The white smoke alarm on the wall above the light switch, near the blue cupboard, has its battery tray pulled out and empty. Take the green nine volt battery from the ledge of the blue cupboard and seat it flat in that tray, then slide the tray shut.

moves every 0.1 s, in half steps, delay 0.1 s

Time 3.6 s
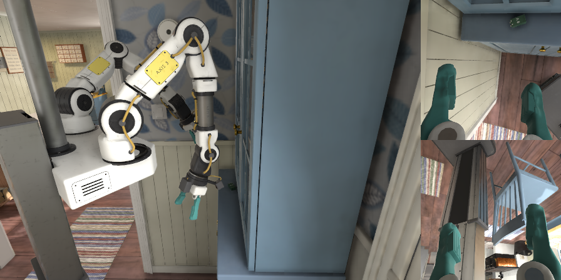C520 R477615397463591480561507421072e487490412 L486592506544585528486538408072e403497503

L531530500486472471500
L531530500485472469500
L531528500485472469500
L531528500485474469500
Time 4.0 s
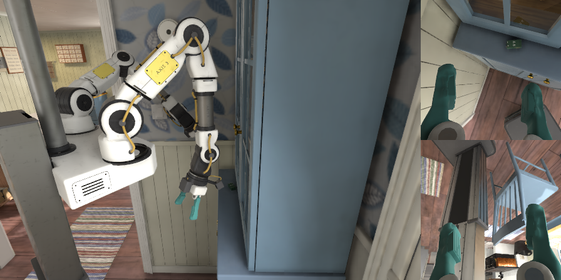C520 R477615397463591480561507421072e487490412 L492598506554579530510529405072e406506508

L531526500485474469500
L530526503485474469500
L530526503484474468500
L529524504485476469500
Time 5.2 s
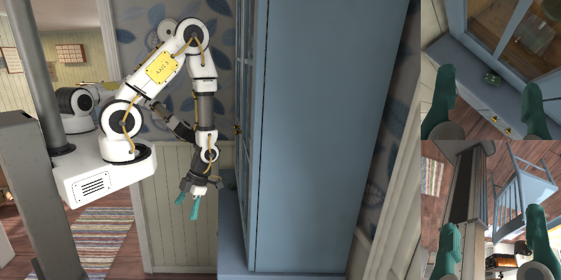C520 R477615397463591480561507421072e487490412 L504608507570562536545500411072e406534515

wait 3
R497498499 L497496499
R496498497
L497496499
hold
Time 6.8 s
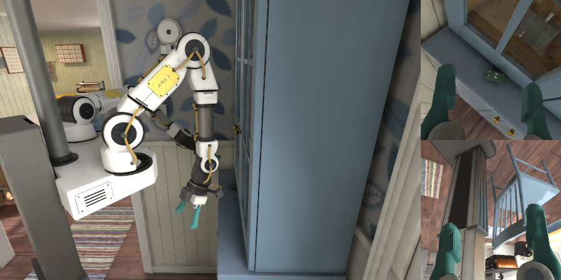C520 R477624397463591480561507421072e488498412 L504618507570561536545500411072e406543515

R497544499e500544500 L497542499e500546500
R497544499e500546500 L497542499e500546500
R497544499e500546500 L497544499e500548500
R498544501e498546501 L497544499e500546500
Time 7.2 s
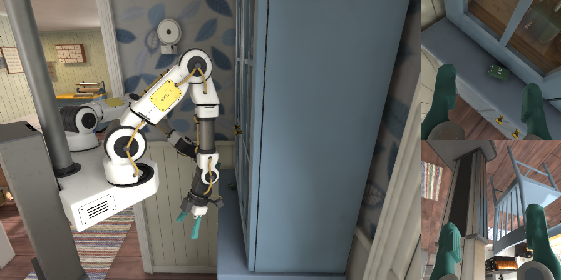C520 R477635397463591480561507421072e489510412 L504628507570561536545500411072e406554515

R498544501e498546501 L497544499e500546500
R497540499e496542500 L497540499e500542500
R497530499e489532496 L497530499e498536501
R497514499
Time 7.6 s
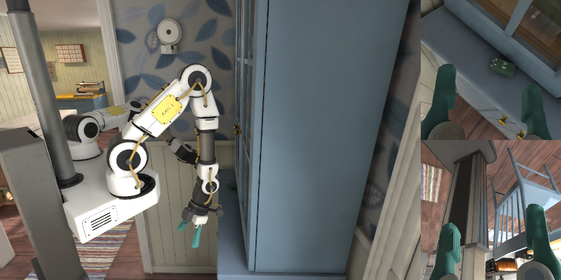C520 R477642397463591480561507421072e488516412 L504636507570561536545500411072e406561515

hold
hold
hold
hold
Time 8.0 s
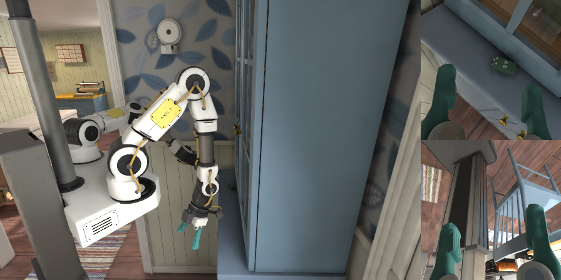C520 R477643397463591480561507421072e487518411 L504636507570561536545500411072e406563516

L497500499
L504506498500500500494
L516518497501498497500
L534534497504494494500
L548548494505490491500
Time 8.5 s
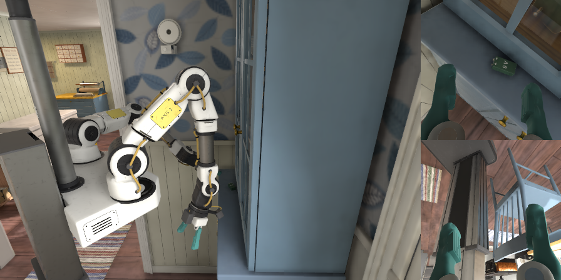C520 R477643397463591480561507421072e487518411 L505638507571561536546500411069e408565515

L556556493506490490500
L556558493506490490500
L546550493506492490500
L533538495505492491500
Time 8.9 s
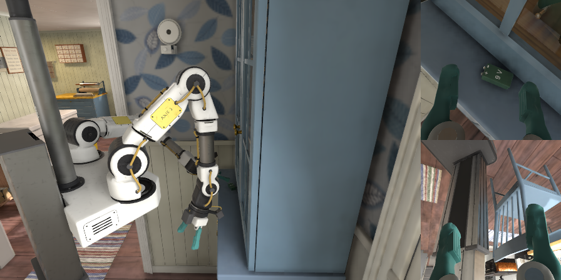C520 R477643397463591480561507421072e487518412 L516648506571556543551500414066e417577508

L518522496
L508510498
hold
hold
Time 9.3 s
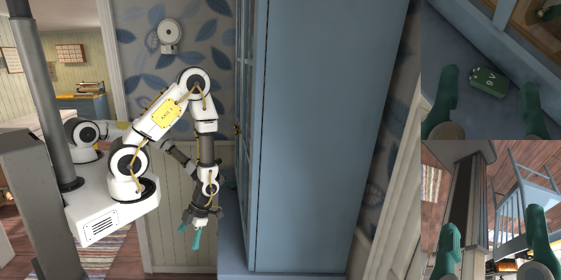C520 R477643397463591480561507421072e487518411 L521654505572552546554500416066e421583502

hold
L502510504
L505520506501500497500
L508528507
L507524505
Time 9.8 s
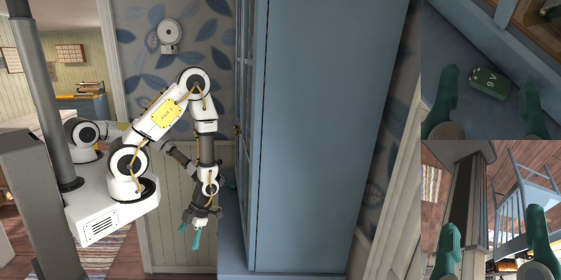C520 R477643397463591480561507421072e487518411 L522656506572552546554500416066e422585500

hold
R497498499 L498504501
hold
L497498499500500500472
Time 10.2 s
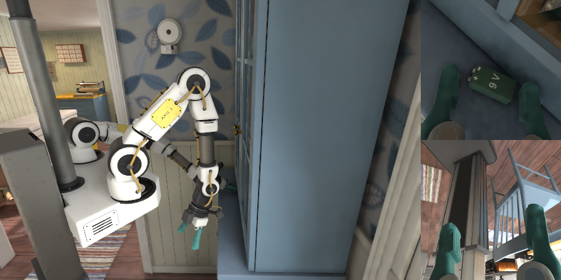C520 R477643397463591480561507421072e487518411 L523660507572551546554500416066e423588498

L497498499
hold
hold
hold
hold
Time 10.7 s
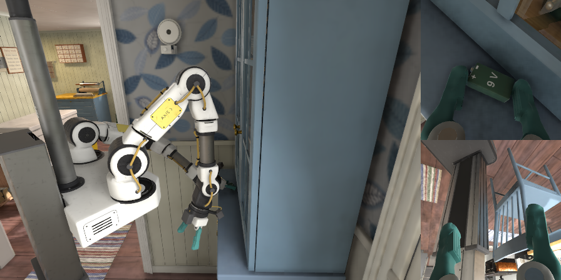C520 R477643397463591480561507421072e487518411 L523660507572551546554500416048e423588498

L496492500
L491482500
L482476500
L476482501
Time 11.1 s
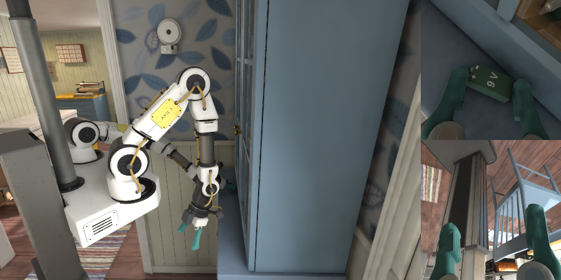C520 R477643397463591480561507421072e487518411 L522659507572551546554500416048e422587499

L477490502
hold
hold
L497498499
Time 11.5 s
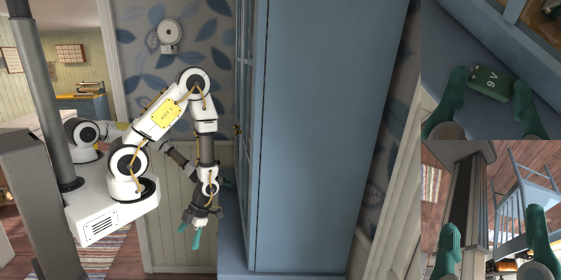C520 R477643397463591480561507421072e487518411 L519656507572551546554500416048e420585503

hold
hold
L496498497500508500500
L497498493500516500500
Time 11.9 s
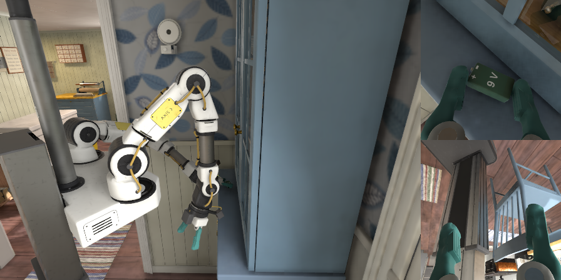C520 R477643397463591480561507421072e487518411 L519657507572551546554500416048e420585503

L495498489500526500500
L495498485500532500500
L491498482500538500500
L491498482499540498500
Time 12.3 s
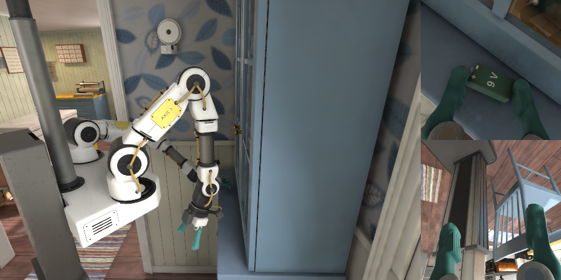C520 R477643397463591480561507421072e487518411 L519657505579551533538500408048e416583506

L491496482499538498500
L493498481499540498500
L492498479500540500500
L491498482500540500500
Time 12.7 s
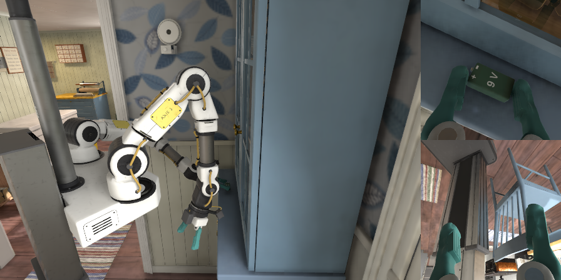C520 R477643397463591480561507421072e487518411 L517657501585551511513500401048e411583510

L491496482498538501500
L489498483498538501500
L489498483500538500500
L489498483499536498500
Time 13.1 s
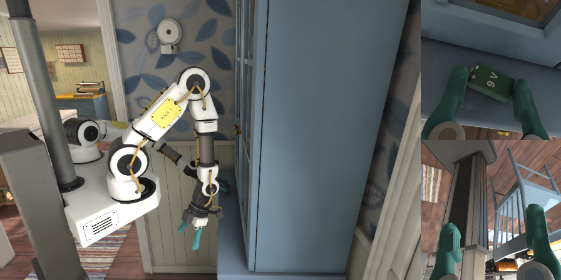C520 R477643397463591480561507421072e487518411 L516657497585552489487500401048e406587511

L493500486499530498500
L493504490499522498500
L495512494500512500500
L496518497
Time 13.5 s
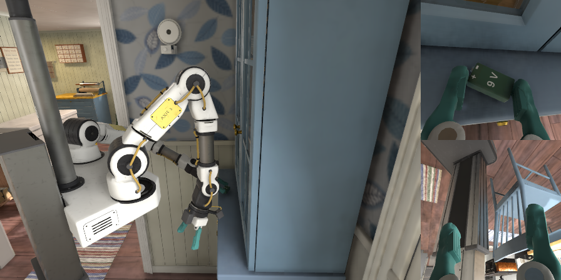C520 R477643397463591480561507421072e487518411 L515657495582551474470499405048e404591511

L497512499
L497506499
hold
hold
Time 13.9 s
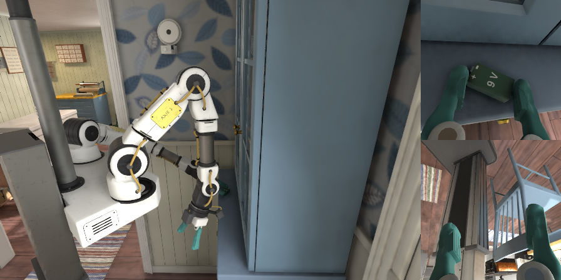C520 R477643397463591480561507421072e487518411 L515660495581551472468499405048e404594509

L497498499500500500515
hold
hold
hold
hold
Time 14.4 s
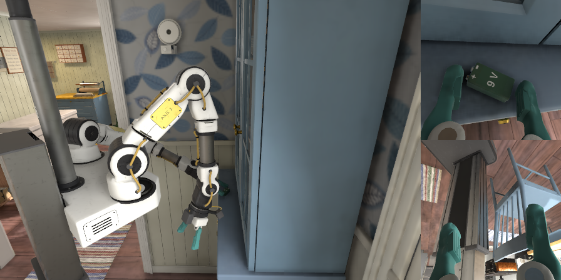C520 R477643397463591480561507421072e487518411 L515660495581551472468500405063e404594509

hold
L499486498
L499466498
L499458498500494500480
L499466498499484503500
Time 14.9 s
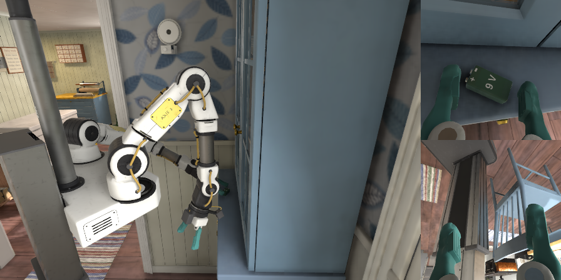C520 R477643397463591480561507421072e487518411 L515657495581551472468499405063e404592511

L499480498498474505500
L499490498498466505500
L499498498498462505500e542440491
L500500500497460508500
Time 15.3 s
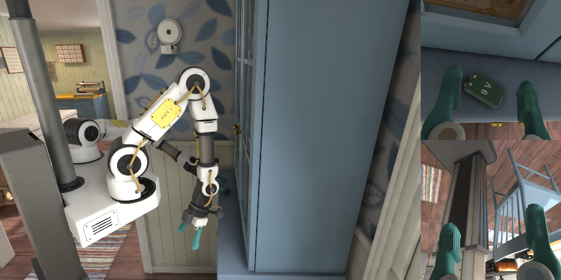C520 R477643397463591480561507421072e487518411 L515653495583553484483498402051e407581513

L500498500497460508500
L500498500499460507500
L500498500499460507500
L500498500499460507500
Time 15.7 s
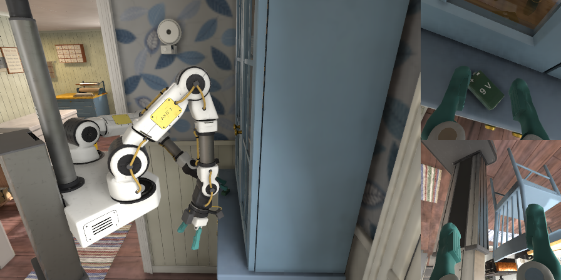C520 R477643397463591480561507421072e487518411 L515653495582557508513496401043e419570507

L497500499497460508500
L497500499497460508500
L497498499499460507500
L497498499499460507500
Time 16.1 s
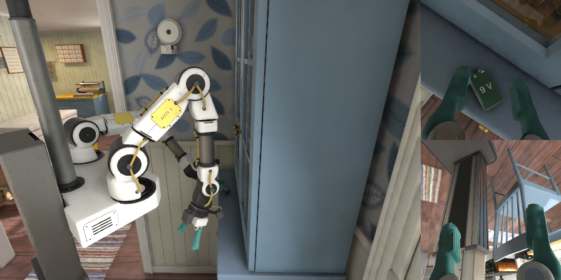C520 R477643397463591480561507421072e487518411 L515653495575561525535495407043e423567503

L496498497499460507500
L496500497497460508500
L496498497497462508500
L496498497497462508500
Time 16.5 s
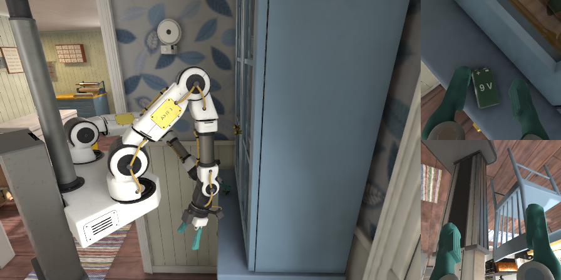C520 R477643397463591480561507421072e487518411 L515653495563565543559496419043e429568497

L496498497499462507500
L497498499498462505500
L496498500498468505500
L495498498500474504500
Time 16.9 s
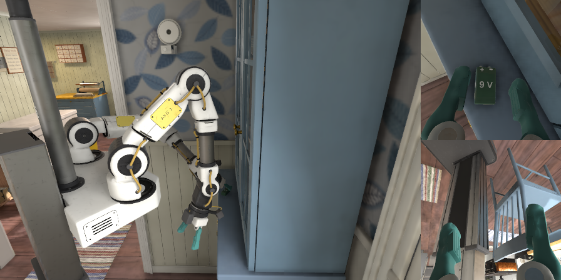C520 R477643397463591480561507421072e487518411 L515653494545568557579499439043e434572490

L495498498499484503500
hold
hold
hold
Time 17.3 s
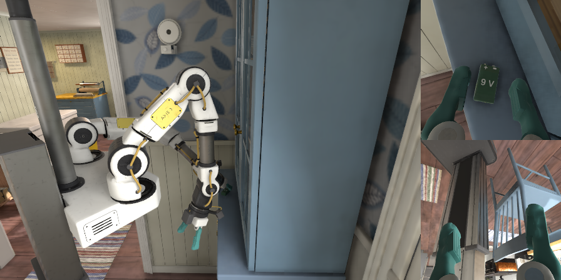C520 R477643397463591480561507421072e487518411 L515653494538570561585500447043e435573488

L499502503505500497500
L500508504511498495500
L499516507511498495500
L499518507508498494500
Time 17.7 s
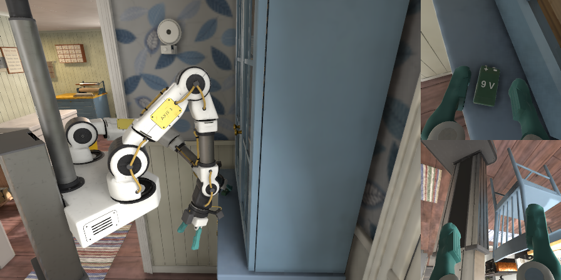C520 R477643397463591480561507421072e487518411 L515655495539566565585500448043e435575486

L499520507
L501518506
L500512504
hold
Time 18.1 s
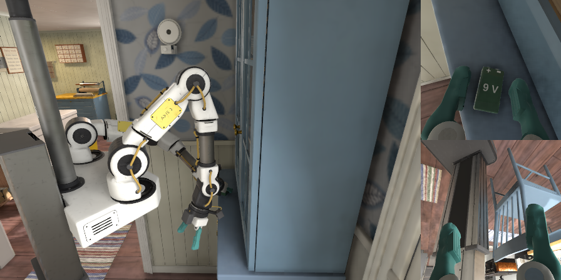C520 R477643397463591480561507421072e487518411 L516659496540564566586500448043e436578484

hold
L496498500500500500469
hold
hold
hold
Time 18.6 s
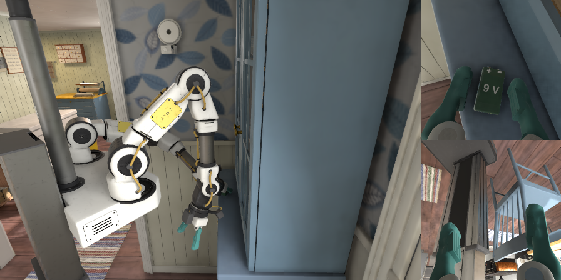C520 R477643397463591480561507421072e487518411 L516659496540564566586500448031e436578484

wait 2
L497496499
L497486499
L497474499
L496468502
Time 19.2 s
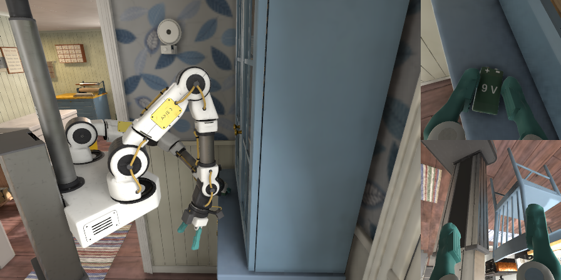C520 R477643397463591480561507421072e487518411 L516659496540564566586500448024e436578484

L494472501
L494482501
hold
hold
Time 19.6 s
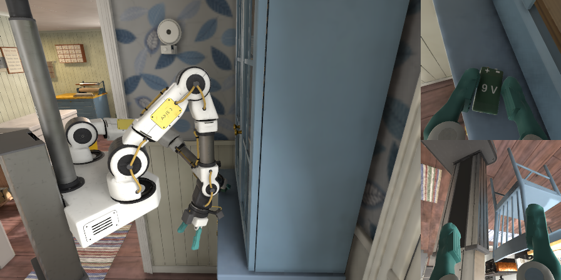C520 R477643397463591480561507421072e487518411 L515654496540564566586500448024e435574486

hold
R497494499 L497494499
R497482499e501484502 L497480499e503482496
R497464499e501466502 L498462501e503462496
R496448502e498450501 L498446501e502448499
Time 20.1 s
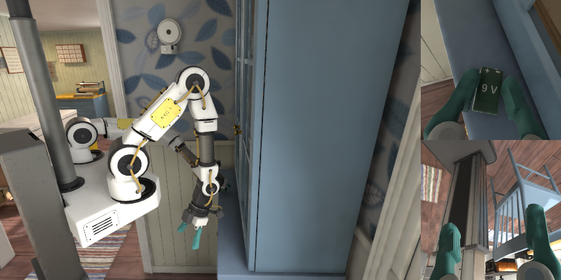C520 R477642397463591480561507421072e487517411 L515653496540564566586500448024e435573486

R496440502e492444497 L496440500e499446503
R496444500e493446499 L496442500e499448503
R497450499e498452501 L496448500e500454500
R497458499e505460502 L497458499e501460497
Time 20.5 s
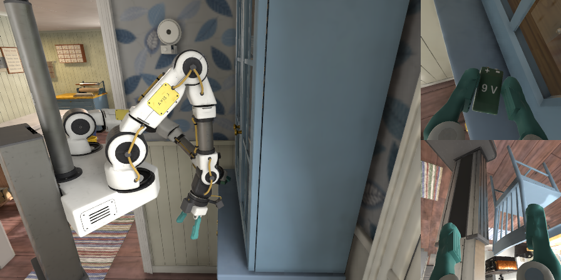C520 R477632397463591480561507421072e485507411 L515642496540564566586500448024e435562487

R500466500e513468505 L498468501e502466495
Re511484504
L497494499
hold
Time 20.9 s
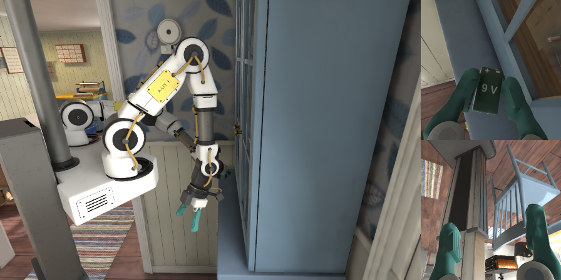C520 R477625397463591480561507421072e487500412 L515636497540564566586500448024e435556486

hold
hold
L496492500
L487474500502498499500
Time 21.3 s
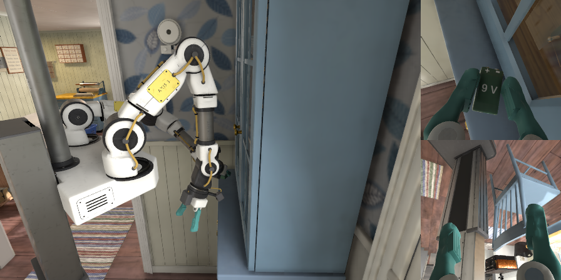C520 R477626397463591480561507421072e487501412 L515636496540564566586500448024e435556486

L477450498502496499500
L464422495502492499500
L456402492503488501500
L451388490504488500500
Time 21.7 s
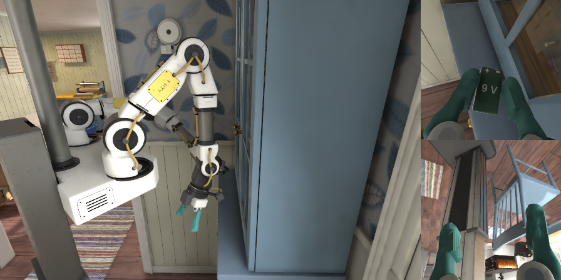C520 R477626397463591480561507421072e487501412 L512628496539563567587500450024e434549489

L449386491504486500500
L449384496506486499500
L450384498506486499500
L452384501504486500500
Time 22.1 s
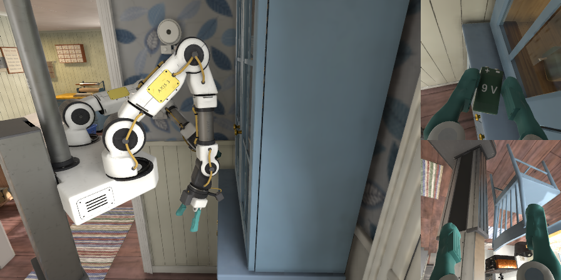C520 R477626397463591480561507421072e487501412 L503607494534561572590501457024e429533494

L453384505504486498500
L453382509504488498500
L453384514504488500500
L455384517504486500500
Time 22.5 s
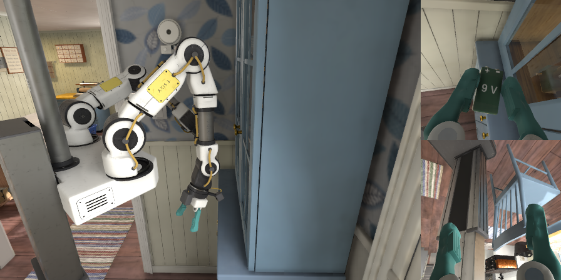C520 R477626397463591480561507421072e487501412 L494585495529559575593501464024e421519496

L457382521506486499500
L458382523506488499500e445444497
L457382525504488498500e443448497
L458384527504488498500e444452494
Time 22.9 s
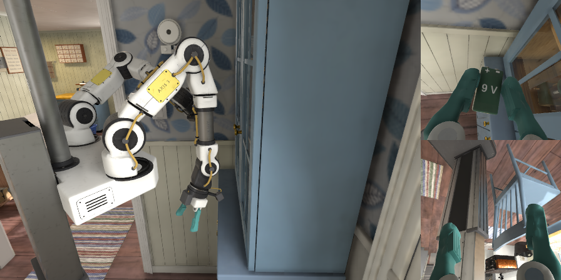C520 R477626397463591480561507421072e487501412 L486563498523557579596501471024e411506496

L458384529504488498500
L459382526504488500500
L459382526504488500500
L459382526506488499500
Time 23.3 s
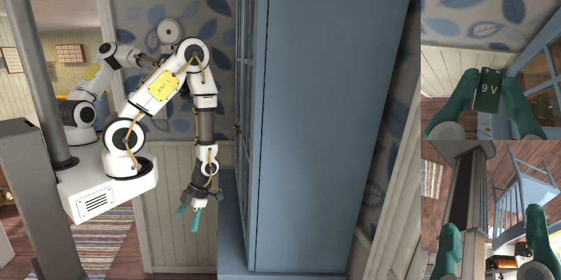C520 R477626397463591480561507421072e487501412 L479541504517555582598501479024e399497494

L458382527505488497500
L457384525505488497500
L459384526504488498500e470482483
L458382527504488500500e473478471
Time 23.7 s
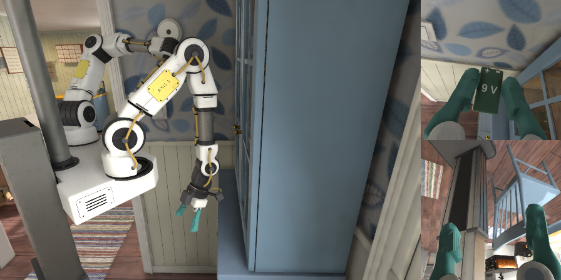C520 R477625397463591480561507421072e487501412 L471516509511552584599500487024e389490489

L458384527504488500500e475474461
L456384528506488499500e475476461
L452388530505490497500e478484473
L446400535e473484471
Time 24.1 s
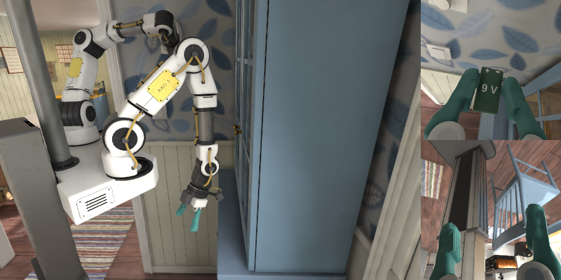C520 R477625397463591480561507421072e487501412 L464497514506551586600500493024e385487484

L443408539e471488476
L449426533e478492486
L461448525
L478472515
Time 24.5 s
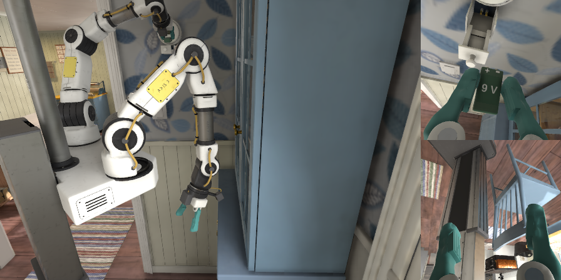C520 R477625397463591480561507421072e487501412 L455480520504550586600500495024e380485480

hold
hold
L496498497
hold
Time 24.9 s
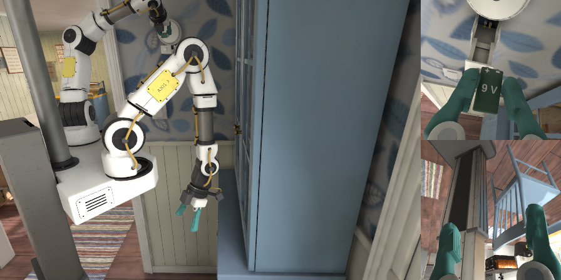C520 R477625397463591480561507421072e487501412 L452476523504550587600500496024e379485480

L494500510498498501500
L493504532494498501500
L491506555487500500500
L489510574482500500500
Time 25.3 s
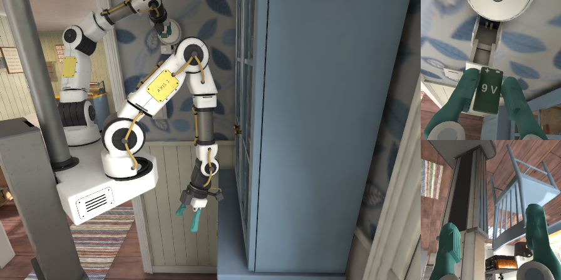C520 R477625397463591480561507421072e487501412 L452477525503551586600500497024e379485481

L487510579482500500500
L486512578484498499500
L488516563487500500500
L491524540491500500500
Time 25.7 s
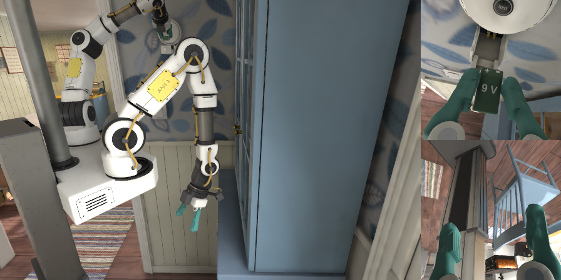C520 R477625397463591480561507421072e487501412 L450479540502561579600500497024e382488487

L493530517
L495534503
L496528495
hold
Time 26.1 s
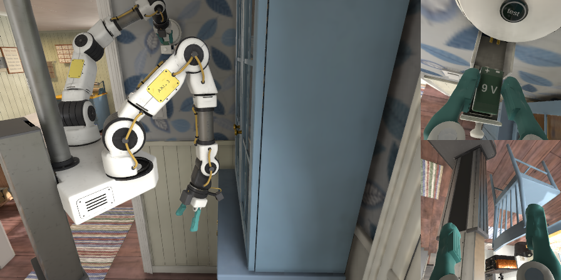C520 R477625397463591480561507421072e487501412 L450485546502564577600500497024e381490490

hold
hold
L499500498497500499500
L502502499
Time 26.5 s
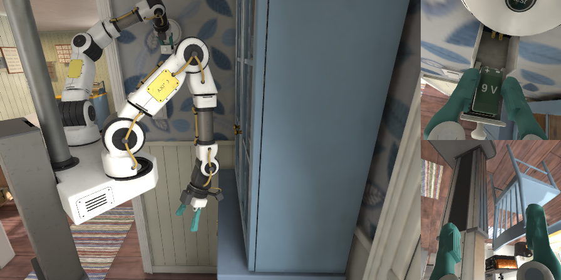C520 R477625397463591480561507421072e487501412 L449487545502564577600500497024e379490491

L500506500
L499510498
L496510497
L496506495
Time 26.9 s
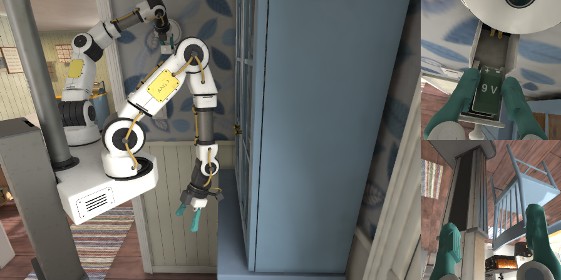C520 R477625397463591480561507421072e487501412 L450489545503565576600499497024e379490491

L497502493
L497502490
hold
L498502492
